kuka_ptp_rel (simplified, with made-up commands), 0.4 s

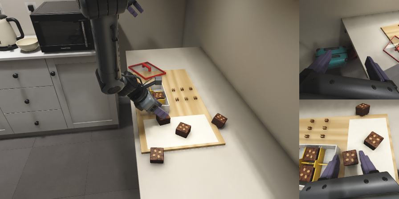R joints -7 73 -79 101 42 -23 -105, 243 -450 77, 65 -7 -75, -12 -99 -1, 55. L joints 21 66 -43 84 -36 14 -136, 523 385 221, 49 -54 -68, -74 -67 0, 94. Torso joints 652. Base. Camera -89 -1013 626, 36 71 -61, 89 -45 0

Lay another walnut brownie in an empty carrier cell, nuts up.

R: PTP_REL {A1 1.22, A2 -2.84, A3 0.68, A4 -4.23, A5 -2.30, A6 0.99, A7 0.72}
